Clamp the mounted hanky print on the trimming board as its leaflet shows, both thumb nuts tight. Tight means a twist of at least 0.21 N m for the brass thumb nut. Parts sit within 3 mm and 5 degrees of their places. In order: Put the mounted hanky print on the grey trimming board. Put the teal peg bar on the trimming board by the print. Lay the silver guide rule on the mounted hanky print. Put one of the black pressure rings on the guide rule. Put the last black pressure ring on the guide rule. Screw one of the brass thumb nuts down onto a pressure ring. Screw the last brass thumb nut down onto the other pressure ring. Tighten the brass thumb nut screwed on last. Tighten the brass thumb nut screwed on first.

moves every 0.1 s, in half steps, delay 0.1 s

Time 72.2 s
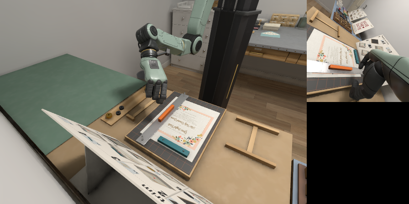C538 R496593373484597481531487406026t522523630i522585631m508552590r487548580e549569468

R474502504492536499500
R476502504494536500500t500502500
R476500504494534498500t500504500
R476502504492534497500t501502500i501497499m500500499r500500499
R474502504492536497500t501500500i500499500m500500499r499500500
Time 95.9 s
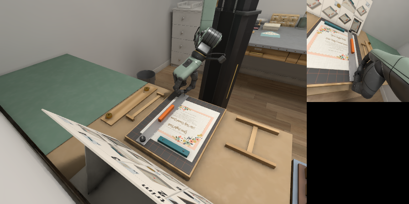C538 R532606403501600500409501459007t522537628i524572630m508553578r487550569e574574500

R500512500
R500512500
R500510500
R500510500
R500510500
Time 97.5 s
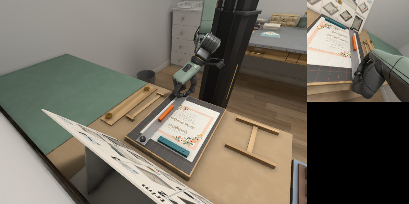C538 R532611403501600500409501459008t522536628i524573631m508553578r487550569e574574502

Rt500498500
Rt500494500i499506499m500500501r500500501
Rt500496500i499506500m500499505r500499505
Rt500498500m500500507r500499507
Rt500501500m500500507r500499507
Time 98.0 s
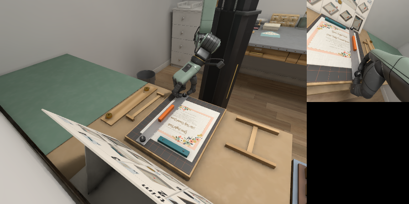C538 R532611403501600500409501459016t522531628i523579630m508553581r487550572e574574502

Rm500500506r500499505
Rm500500505r500499503
Rr500500502
hold
Rr500500501
R500496500
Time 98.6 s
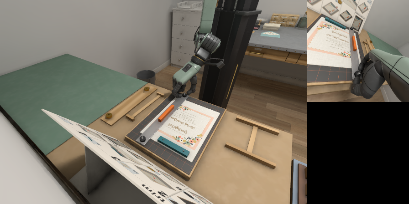C538 R532611403501600500409501459015t522532628i523580631m508553589r487549579e574574502

R500486500
R500472500
R500458500
R496450500498500502500
R488448495494502504500
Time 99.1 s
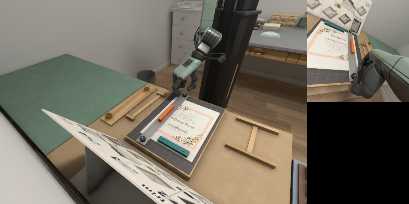C538 R532603403500600499409500459015t522532628i523580631m508553589r487548580e574574500

R470452492490504507500t500497501i500504500
R446460491483506511500t500495501i499505500
R426472495479510515500t500496500
R412484504481512517500
R405494516485512515500
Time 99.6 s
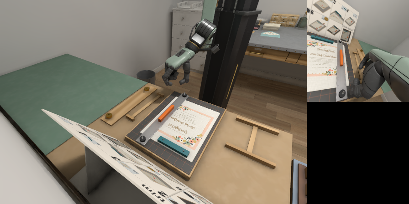C538 R518593401491599486407487466022t522528629i522585631m508553589r487548580e574574499

R404502526491512511500
R405512536499512508500
R411522544504514504500
R422532553508514499500
R436542560512512493500
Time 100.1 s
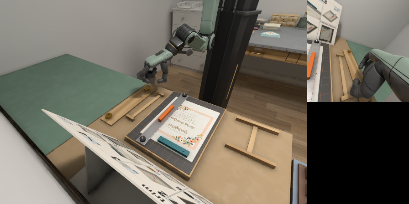C538 R493596410484598485405481477022t522528628i522585631m508553589r487548580e576574498

R454548561515512489500
R474548556517510487500
R489540541515508489500
R498526524508504493500
R501514512504502496500
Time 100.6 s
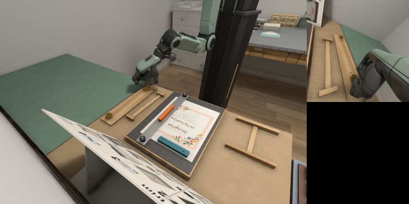C538 R484608424494600498402493483022t522528628i522585631m508553589r487548580e576574495

R502506506
hold
hold
R500500498
hold
hold
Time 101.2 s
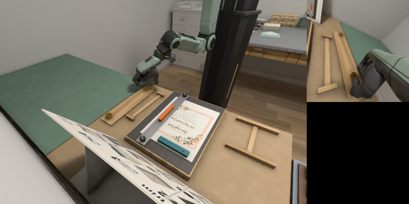C538 R485609425495600499401495484022t522528628i522585631m508553589r487548580e576574495

R500504500
R500510500
R500518500
R500524500
R500526500
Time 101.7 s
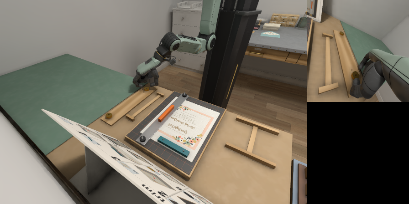C538 R485612425495600499401495484022t522528628i522585631m508553589r487548580e576574495

R500522500t500502500i500498500
R500516500t500505500i501494500
R500510500t500508500i501491500
Rt500510500i501495500
R500502500i501495500
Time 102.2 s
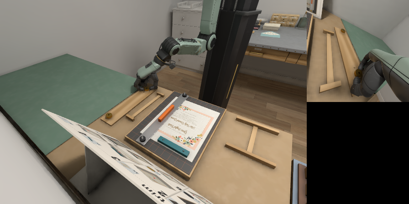C538 R485616425495600499401495484013t522533628i523578631m508553589r487548580e577574496

Rt500495500i500499499
Rt500495499i500496498m500500498r500500498
Rt501498499i501494497m500499496r500500496
Ri501496498
Rt501504499i501496499m500500496r500500496
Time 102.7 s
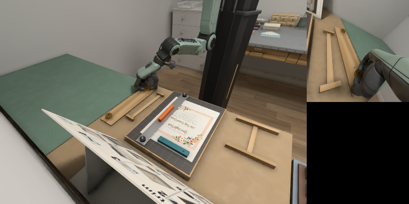C538 R484616425495600499401495484012t522532628i524575629m508552587r487548577e577574496

Ri500496499m500500496r500500497
R500500500t500504499i500495499m500500496r500500497
R500492500m500500496r500501497
R500482500i501494498m500500496r500501497
R498466496500500502500m500500496r500501497
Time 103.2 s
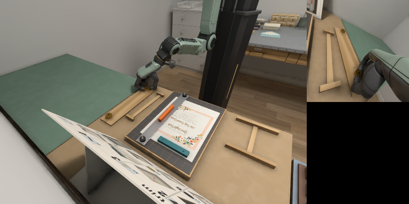C538 R485615425495600499401495484010t523535628i524575630m508552581r487549572e577574496

R501454488498498504500
R508452470493496510500m500501497r500501497
R517454453487494513500
R536460440485490515500
R554468435485488513500m500501499r500502499
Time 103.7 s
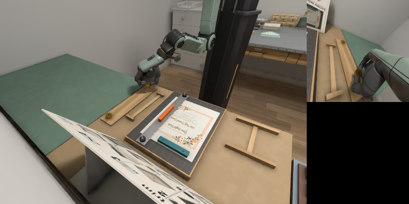C538 R487603417487599492403485481010t523535628i524575630m508553576r487550568e576574495

R570478440487488509500
R581486449492488503500
R589492460496488498500
R594500468502486494500
R595506480509486491500
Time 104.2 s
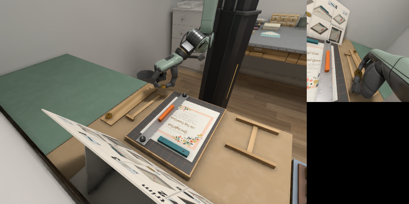C538 R511599402483597484407479470011t523535628i524575630m508554575r487552567e576574502

R593510492513488487500
R580516503517490485500
R563518510519490487500
R541512511515492491500
R522508507510496493500
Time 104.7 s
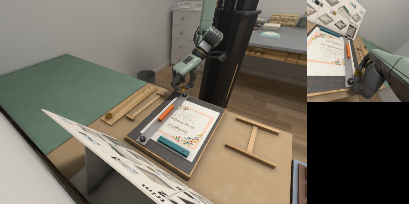C538 R530602403492600495409491460011t523535628i524575630m508554575r487552567e574574502

R510508505
R502508502
hold
R500502500
R500502500
hold
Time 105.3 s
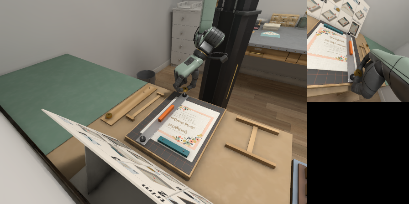C538 R532604404495600498409495459011t523535628i524575630m508554575r487552567e574574502

hold
hold
R500502500500500498500
R502504500498500494500
R502504500498500494500
R500504502
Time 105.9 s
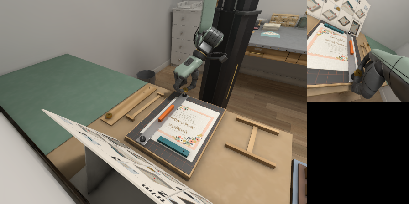C538 R532605403498600498409497459011t523535628i524575630m508554575r487552567e574574502

R500506500
R500510500
R500510500
R500510500
R500510500
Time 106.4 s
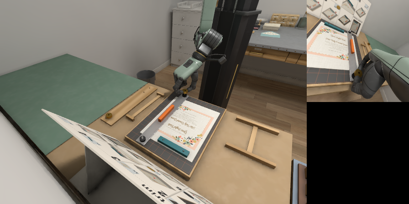C538 R532607403498600498409498459011t523535628i524575630m508554575r487552567e574574503

R500508500
hold
R502502500
hold
hold
R502500500500500498500t500501500i501497499
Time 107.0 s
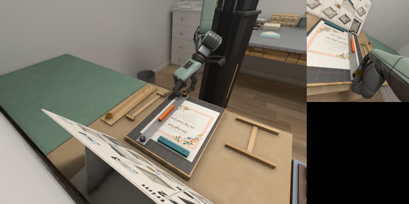C538 R532608404498600498409498459011t522535628i524576631m508554575r487552567e574574503

Rt500499500i500499500
Ri500501500
R500500500502500500500i500499500
R502502500i500500499
R502502500502500498500
